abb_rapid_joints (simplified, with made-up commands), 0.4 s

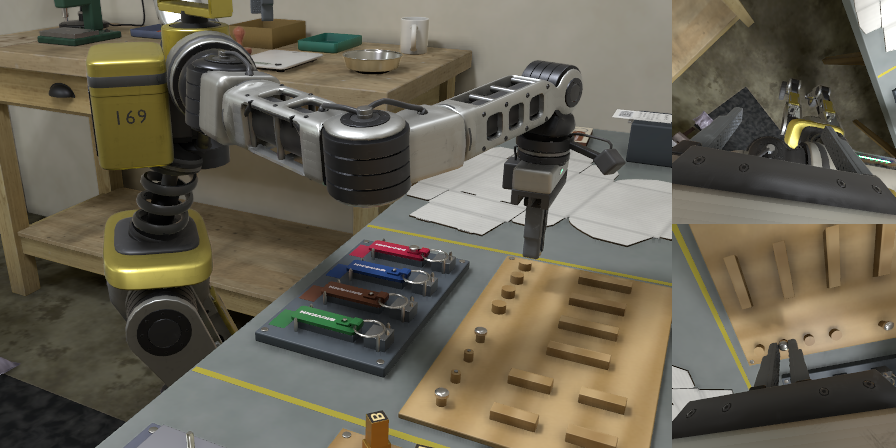R joints 84 72 -78 98 -91 96 -111, 428 -391 60, 1 -1 -100, -67 -74 0, 14. L joints 14 130 43 127 -22 100 -124, 180 214 303, 0 0 -100, 0 -100 0, 110. Torso joints 423. Base. Camera -52 -1162 457, 24 89 -39, 96 -26 0
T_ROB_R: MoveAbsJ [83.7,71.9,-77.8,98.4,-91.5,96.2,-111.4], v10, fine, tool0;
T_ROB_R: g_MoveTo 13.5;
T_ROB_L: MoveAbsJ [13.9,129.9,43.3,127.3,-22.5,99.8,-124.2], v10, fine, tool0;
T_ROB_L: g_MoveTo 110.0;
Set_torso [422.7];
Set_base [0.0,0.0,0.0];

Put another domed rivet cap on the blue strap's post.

T_ROB_R: MoveAbsJ [81.9,85.2,-75.8,120.6,-87.7,95.6,-102.3], v300, fine, tool0;
T_ROB_R: g_MoveTo 8.9;
